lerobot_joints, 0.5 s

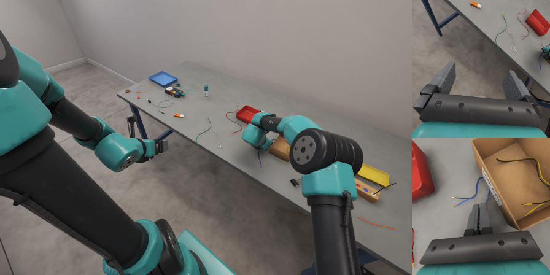R joints -34 74 63 103 -48 99, 716 196 822, 68 -18 -71, -26 -97 1, 2. L joints 66 -12 147 112 27 38, 253 484 1010, 70 31 -64, 50 -86 13, 94. Camera 33 50 1503, 55 44 -72, 62 -78 0
{"right_j1.pos": -33.5, "right_j2.pos": 74.0, "right_j3.pos": 63.2, "right_j4.pos": 102.8, "right_j5.pos": -47.8, "right_j6.pos": 98.7, "right_grip.pos": 2, "left_j1.pos": 65.6, "left_j2.pos": -12.3, "left_j3.pos": 146.7, "left_j4.pos": 112.3, "left_j5.pos": 27.2, "left_j6.pos": 38.2, "left_grip.pos": 100}

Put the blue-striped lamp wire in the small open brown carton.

{"right_j1.pos": -34.0, "right_j2.pos": 71.2, "right_j3.pos": 63.8, "right_j4.pos": 104.9, "right_j5.pos": -48.7, "right_j6.pos": 96.0, "right_grip.pos": 6, "left_j1.pos": 65.6, "left_j2.pos": -12.3, "left_j3.pos": 146.7, "left_j4.pos": 112.3, "left_j5.pos": 27.2, "left_j6.pos": 38.2, "left_grip.pos": 100}
